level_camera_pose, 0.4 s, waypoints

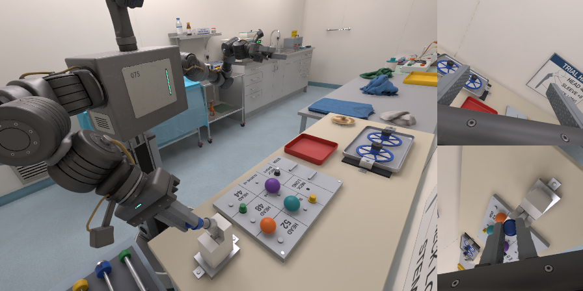R -84 323 264, 61 79 6, -79 61 4, 17. L 256 113 964, 73 7 -68, -62 -35 -70, 110. Base. Camera 489, -4 50 86, 100 7 0
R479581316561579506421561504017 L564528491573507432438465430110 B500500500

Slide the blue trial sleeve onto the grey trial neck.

R479581316561579507421561504000
